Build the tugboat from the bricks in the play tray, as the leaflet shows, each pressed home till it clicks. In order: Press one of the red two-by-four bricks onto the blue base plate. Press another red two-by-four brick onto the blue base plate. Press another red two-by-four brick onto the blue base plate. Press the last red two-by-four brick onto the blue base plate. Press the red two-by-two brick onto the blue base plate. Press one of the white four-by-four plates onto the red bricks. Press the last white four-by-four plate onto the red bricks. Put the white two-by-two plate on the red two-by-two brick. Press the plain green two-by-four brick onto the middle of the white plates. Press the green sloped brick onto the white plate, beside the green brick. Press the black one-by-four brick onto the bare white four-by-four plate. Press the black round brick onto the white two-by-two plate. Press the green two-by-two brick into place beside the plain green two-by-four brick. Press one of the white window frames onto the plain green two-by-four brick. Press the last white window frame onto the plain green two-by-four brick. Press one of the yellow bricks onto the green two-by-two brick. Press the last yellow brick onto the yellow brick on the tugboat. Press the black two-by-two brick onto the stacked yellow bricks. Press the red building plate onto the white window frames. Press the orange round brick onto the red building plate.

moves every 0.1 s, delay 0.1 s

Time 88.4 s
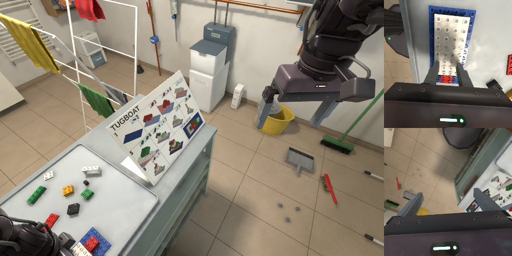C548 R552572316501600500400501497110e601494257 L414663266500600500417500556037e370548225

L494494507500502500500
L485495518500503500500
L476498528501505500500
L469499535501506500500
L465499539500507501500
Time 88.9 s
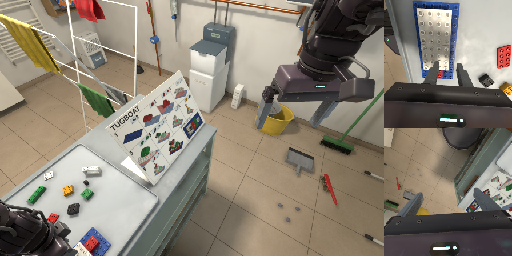C548 R552572316501600500400501497110e601494257 L407661274500600500420500560037e370548226

L465499541500507501500
L465499540500507500500
L465499540500507500500
L465499540500507501500
L465499540500507501500e502513529
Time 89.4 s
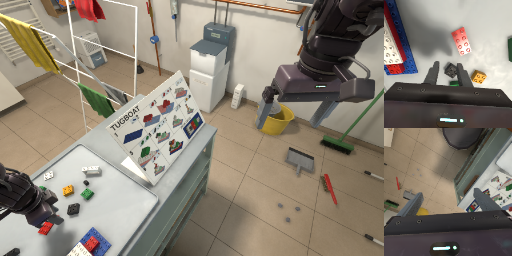C548 R552572316501600500400501497110e601494256 L388661297501600500429500570037e370555235

L465499540501507500500
L465498541501507501500
L465500540500507501500
L466499539500506501500
L468499536500506501500
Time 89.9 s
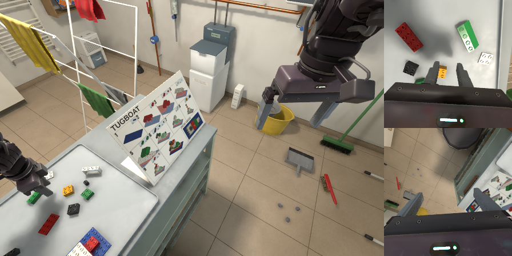C548 R552572316501600500400501497110e601495256 L367661320501600500439500580037e373563252

L473499530500506501500
L479499524501504501500
L486499515501502501500
L492499508500502501500
L497499502
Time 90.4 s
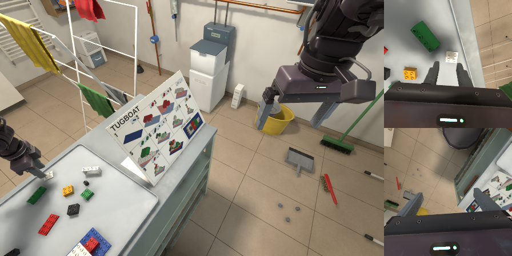C548 R552572316501600500400501497110e601495256 L354661335501600500447500585037e383567272

hold
hold
hold
hold
hold
